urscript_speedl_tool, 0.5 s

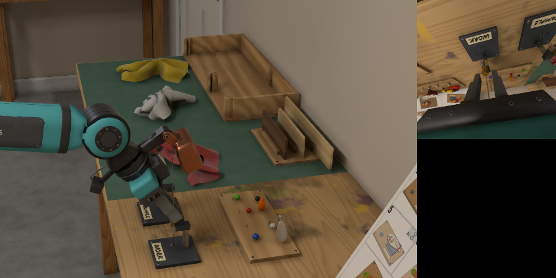R -61 726 1122, 54 83 12, -23 0 97, 25. Camera 826, 0 45 89, 100 -1 0

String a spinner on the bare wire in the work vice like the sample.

speedl(in_tool([-0.064, 0.000, -0.095, 0.00, 0.00, 0.00]), a=5)
rq_move(197)
